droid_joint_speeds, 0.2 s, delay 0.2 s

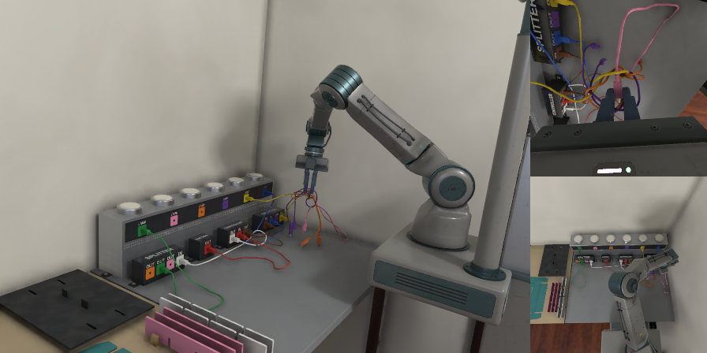R joints -24 51 -64 103 56 71 12, 533 -130 195, -4 16 -99, -96 -29 -1, 12. Torso joints 585. Camera -154 1229 573, 53 -82 -22, -83 -55 8

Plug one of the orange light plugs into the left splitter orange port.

[-0.04, -0.01, -0.06, -0.03, -0.02, 0.02, 0.16, 0.94, 0.000]
